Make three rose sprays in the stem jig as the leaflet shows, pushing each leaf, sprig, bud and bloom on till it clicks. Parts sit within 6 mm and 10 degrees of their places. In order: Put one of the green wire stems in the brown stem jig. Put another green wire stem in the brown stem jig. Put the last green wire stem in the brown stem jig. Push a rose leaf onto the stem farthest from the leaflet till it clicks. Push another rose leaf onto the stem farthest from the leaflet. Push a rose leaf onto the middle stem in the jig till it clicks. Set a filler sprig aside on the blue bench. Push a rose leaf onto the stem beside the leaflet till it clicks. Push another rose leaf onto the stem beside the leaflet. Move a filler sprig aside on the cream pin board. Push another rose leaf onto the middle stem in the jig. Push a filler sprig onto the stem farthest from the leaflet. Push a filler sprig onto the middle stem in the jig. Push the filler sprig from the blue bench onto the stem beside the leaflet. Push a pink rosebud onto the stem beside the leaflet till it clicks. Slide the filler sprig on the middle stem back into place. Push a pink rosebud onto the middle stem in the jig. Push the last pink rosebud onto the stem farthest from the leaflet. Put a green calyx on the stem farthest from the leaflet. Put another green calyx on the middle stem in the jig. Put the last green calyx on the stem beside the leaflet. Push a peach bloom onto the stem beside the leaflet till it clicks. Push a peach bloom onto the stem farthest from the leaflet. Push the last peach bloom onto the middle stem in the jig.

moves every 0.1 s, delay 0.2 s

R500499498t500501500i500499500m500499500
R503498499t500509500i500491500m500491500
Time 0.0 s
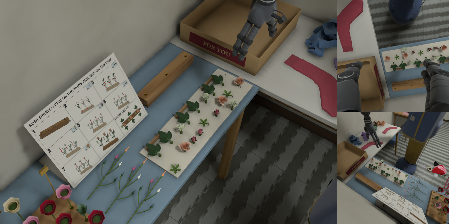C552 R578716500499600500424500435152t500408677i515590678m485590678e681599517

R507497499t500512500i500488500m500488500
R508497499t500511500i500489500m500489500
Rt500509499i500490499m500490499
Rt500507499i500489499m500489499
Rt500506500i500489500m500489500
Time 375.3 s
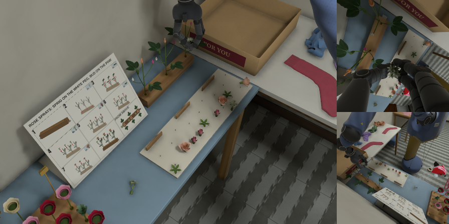C552 R517737526511598484595485474000t500489676i515509678m485505677e581613450

R488505521501508500500
R495502510501504501500
hold
hold
R501499498501500500500
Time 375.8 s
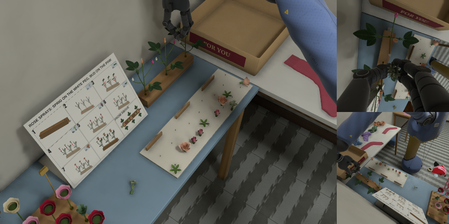C552 R509739539510598483590484459000t500489676i515509678m485505677e573625454

hold
hold
hold
hold
R502500502500500501500
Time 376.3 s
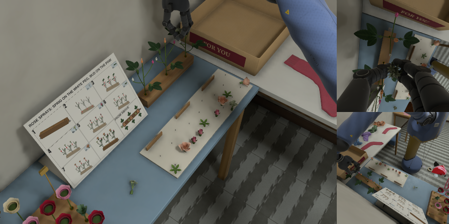C552 R508740539510598484590484459000t500489676i515509678m485505677e573625454

R502502505
R503505507499500501500
R503505507499500502500
R502505505
R502504501
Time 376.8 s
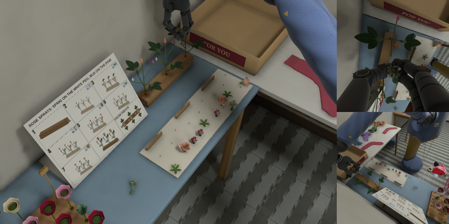C552 R509742542508598483590485459000t500489676i515509678m485505677e574629456

R501504498
R501503498
R501504499
R501504499501500500500
R499503497502500500500
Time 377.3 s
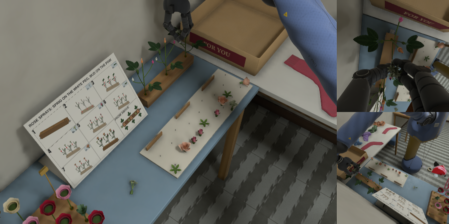C552 R509745543508598483590486459000t500489676i515509678m485505677e574630457

R498501496503500500500
R498500497503500500500
R499500497502500500500
hold
hold
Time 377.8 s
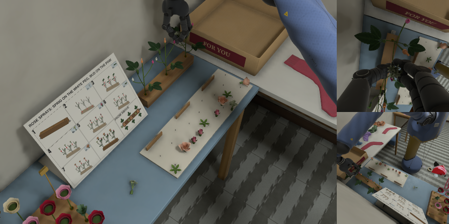C552 R507747542508599487590487459000t500489676i515509678m485505677e574629456

R501499499
hold
hold
hold
R501500499t500504498i500496499m500497498
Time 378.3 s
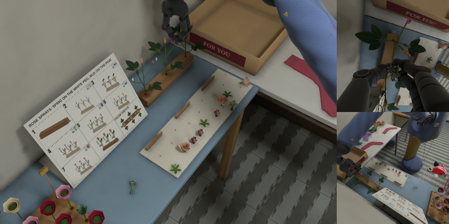C552 R507747542508599487590487459000t500489676i515509678m485505677e573629456

R502502499
R502502499499500502500m500497499
R502501499497500502500t500504499
R502501500496500499500
R501502501495500496500
R499502499500500494500
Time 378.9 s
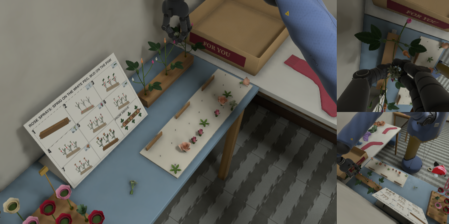C552 R507747542507598484590487459000t500490676i515509678m485504677e573631457

R500503497506500494500
R502502496509499498500e494491491
R505501496508500504500e511482498
R506501498504500508500
R506501500499500510500
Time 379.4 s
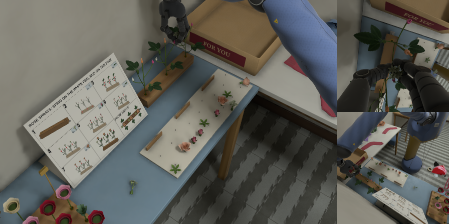C552 R507748542513599491590484458000t500490676i515509678m485504677e570627453

R504502502494500507500
R501501502490500502500
R499501501493500498500
R499501498500500495500
R501500496504500496500
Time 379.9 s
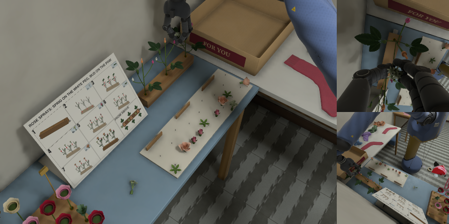C552 R507748542504599484591489459000t500490676i515509678m485504677e576629458

hold
R503500499
hold
hold
hold
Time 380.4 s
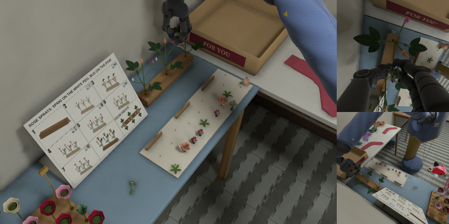C552 R507748542508599487590487459000t500490676i515509678m485504677e573628455

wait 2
R502499499
R502497499
R502496499
R501496498
R501496498
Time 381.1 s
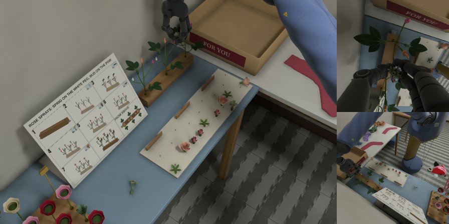C552 R507748542508599487590487459000t500490676i515509678m485504677e573628455

Rt500503499
hold
Rt500504498i500495498
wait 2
R501500498
R501502499
R502502499498500502500
R503502500496500504500
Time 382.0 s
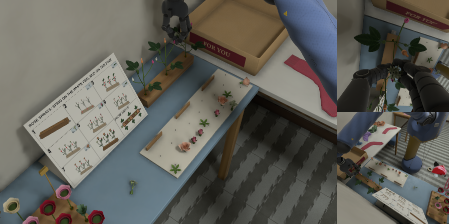C552 R507748542508599487590487459000t500490676i515509678m485504677e573628455

R502503501494500501500
R500503501494500496500
R498503500495499492500
R498503497503499491500
R500503495510499493500
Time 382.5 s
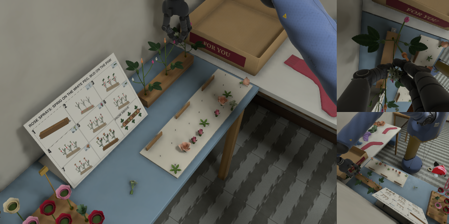C552 R507748542510597480590483459000t500490676i515509678m485505677e569635456

R503501494512499499500e495482487
R505501496511499506500e511476495
R506499498507500510500e523480504
R506499499499500513500e531493515
R504499501493500512500t500502500i500497499m500499500
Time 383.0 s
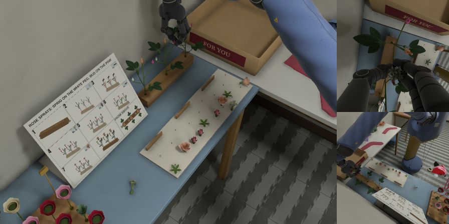C552 R508749541510599496590489458000t500490676i515508678m485504677e571622450

R502500502488499506500m500501500
R499499502487499499500m500499500
R498500500495500494500t500503499i500496499
R498499497504500493500m500497499
R499498494505500495500t500504498
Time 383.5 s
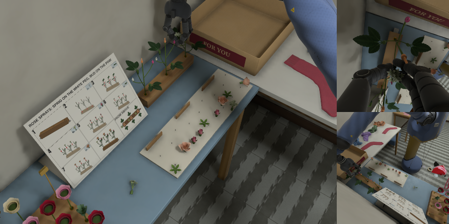C552 R507749542503598482591490460000t500490676i515509678m485505678e575628457

Rm500496498
hold
hold
hold
hold
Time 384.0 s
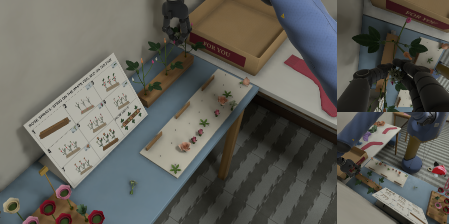C552 R507749542509599487590487458000t500490676i515508678m485504677e571627453

hold
R500499498
hold
R500497498
R500496498
R500495498
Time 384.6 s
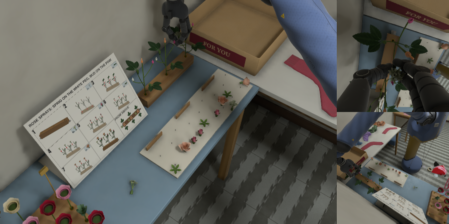C552 R507749542509599487590486458000t500490676i515508678m485504677e571627453

R501494498
hold
hold
hold
hold
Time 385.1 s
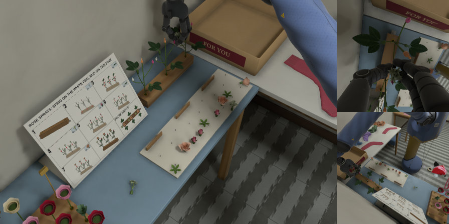C552 R508749542509599487590487459000t500489676i515509679m485504677e572626453

hold
R500499498
R500502498500500501500
R501502499498500503500
R502502500496500504500
R500503501493500500500
R498503501492499494500
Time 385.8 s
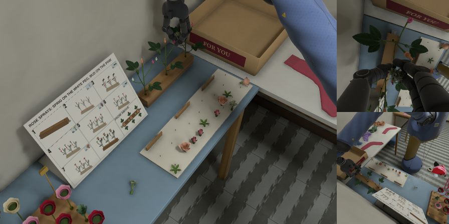C552 R508749542506599485590488459000t500490676i515508678m485504677e574627456

R497504499496499491500
R497504495506499490500
R500503493513499494500
R502502492514499503500e495473482
R505501494510499511500e517471495
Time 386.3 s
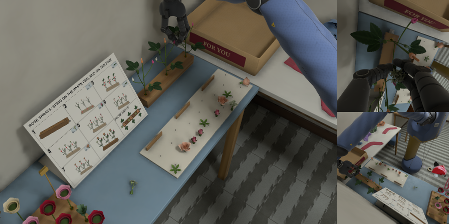C552 R507750542518597486588478459000t500490676i515510679m485506678e563631450

R507500498501500515500e531486513
R505500501493500515500e535506526
R502501503486499507500
R500501502485499499500i500494498m500498500
R498501499495500494500
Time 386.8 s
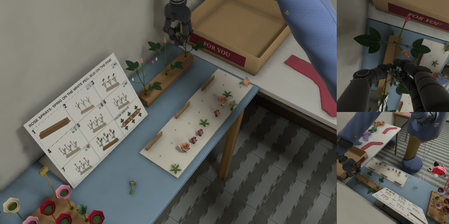C552 R508750542500599487591495459000t500490676i515509679m485504677e575624454

R498500496505500493500
R499499494506500495500
hold
hold
R501500499
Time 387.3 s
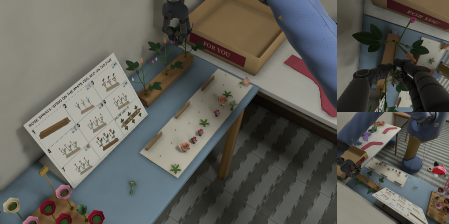C552 R508750542508599487590487458000t500490676i515509679m485504678e570626452

hold
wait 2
R501498498
R501497498
R500496498
R500495498
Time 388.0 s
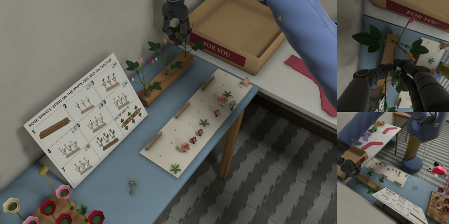C552 R507750542508599487590487458000t500490676i515509679m485504678e569626452

Ri500495498m500497498
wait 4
R500496498
hold
hold
R500500498
R500503498499499500500
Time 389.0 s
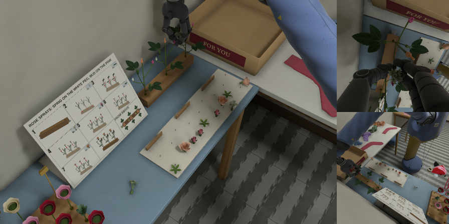C552 R507750542508599487590487458000t500490676i515509679m485503677e570626452

R501503499497499502500
R502503499495500504500
R500504500493500499500
R498504501493500492500
R496505498501499489500
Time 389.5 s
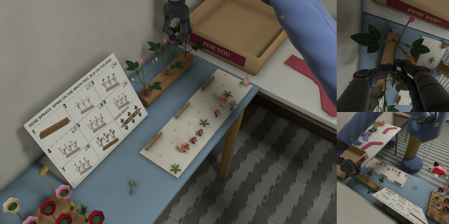C552 R507751542507598482590486459000t500490676i515510679m485504677e571630455

R497504495510499491500
R500501492514499500500
R505498493513499509500
R508497497505499515500e524479505
R507497500496500515500e533499523
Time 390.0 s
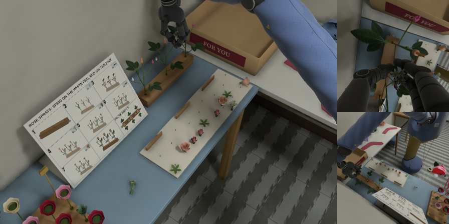C552 R507753542512599495590487458000t500490676i515510679m485503677e564624447

R503499503487500509500e529527536
R500499504484499501500t500503499m500499500
R498499501493499494500t500502500i500496499m500500501
R498498497504500492500
R499496494507500494500t500503499m500499499
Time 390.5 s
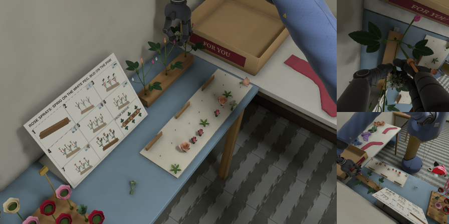C552 R507753542503598481591489460000t500490676i515509678m485504677e573630456

Rt500504499i500495499m500498499
Rt500505498i500495498m500497499
Ri500494497
Rt500503499i500495498m500498500
hold
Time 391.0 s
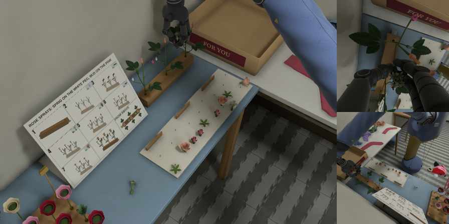C552 R507752542508599487590487459000t500491676i515508679m485504678e568628452

hold
R501498498m500498499
R501497498
R501496498t500504499i500494498m500497499
R501495498t500505498
R501494498
R500494498i500493497m500496498
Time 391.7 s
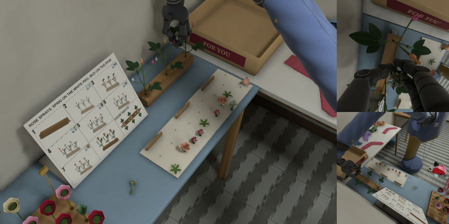C552 R507752542508599487590487459000t500490677i515508679m485503678e568627452

Rt500505498
hold
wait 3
R501498499
R501500499
R501501498
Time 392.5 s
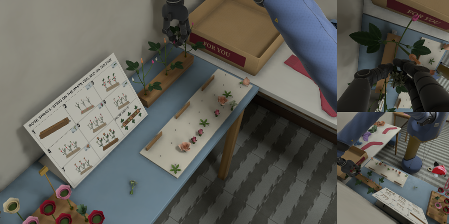C552 R507752542508599487590487459000t500491677i515508679m485503678e568627452

R501501498m500497499
R501501499
R501501499
hold
hold
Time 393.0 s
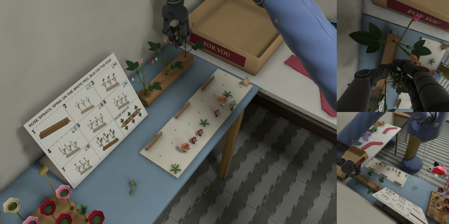C552 R507752542508599487590487459000t500491677i515507679m485503678e567628452

Rt500503499i500497499m500498499
Rt500501500i500499500m500499500
Rt500498500i500502500m500502500
Rt500497500i500503500m500503500
Rt500496500i500505500m500504500
Rt500492500i500509500m500511500
Rt500492500i500512500m500513500
Ri500512500
Ri500509500
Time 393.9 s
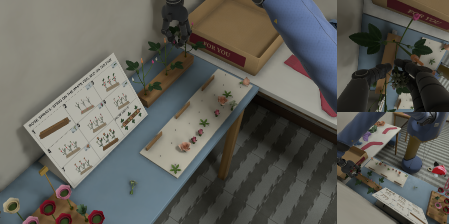C552 R507752542508599487590487459009t500483677i515515678m485512678e567628452

Ri500504500
Ri500498500
Ri500496500
hold
hold
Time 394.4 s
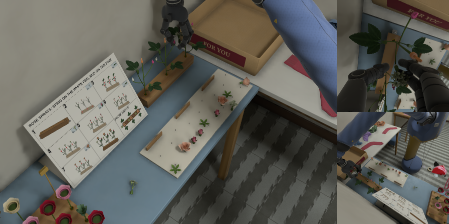C552 R507753542508599487590487459017t500480677i515520678m485518678e568628452

hold
R501496499
R502494499
R502492498
R502491498
R501491498
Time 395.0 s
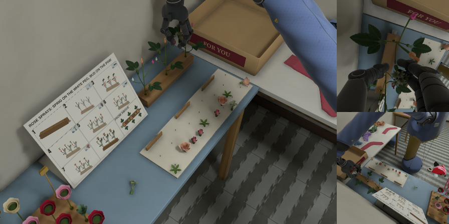C552 R507751542508599487590487459017t500480677i515519678m485518678e568627452

R501492499
R501494499
R501495499
hold
hold
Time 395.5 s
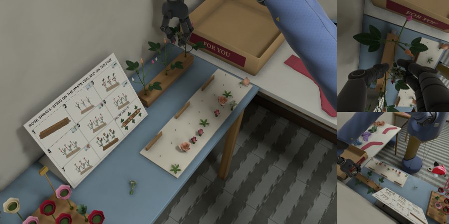C552 R507748542508599487590487459017t500480677i515519678m485518678e568626451

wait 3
R502498499
R503498498
R504498498
hold
R503498499
R502498499
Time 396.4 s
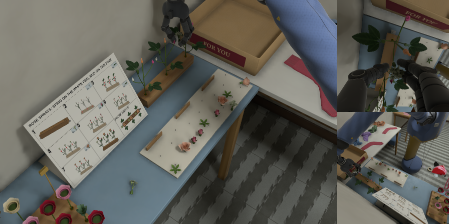C552 R508748541508599487590487459017t500480677i515519678m485518678e569625451

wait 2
Rt500506500i500496500m500495500
hold
Rt500506500i500496500m500495500
Rt500506500i500496500m500495500
Rt500506500i500496500m500495500
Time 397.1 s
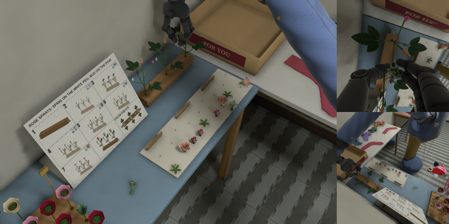C552 R508748541508599487590487459006t500486677i515515678m485514678e569625451

Rt500505500i500496500m500495500
Rt500502499i500499500m500499500
Rt500503498i500497499m500499499
Rt500505497i500496498m500498498
hold
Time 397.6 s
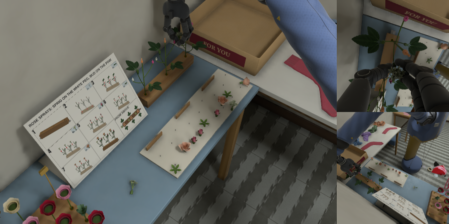C552 R508748541508599487590487459000t500490677i515514678m485510678e569625451

Ri500495498m500498499
hold
Rt500504499
hold
hold
hold
